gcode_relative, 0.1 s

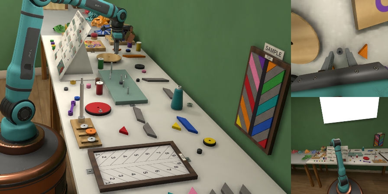R 715 111 24, 0 0 -100, 38 93 0, 37. Base. Camera -451 -1692 690, 57 71 -41, 80 -59 8

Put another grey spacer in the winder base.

G91 G1 X0.0 Y-0.1 Z-1.0
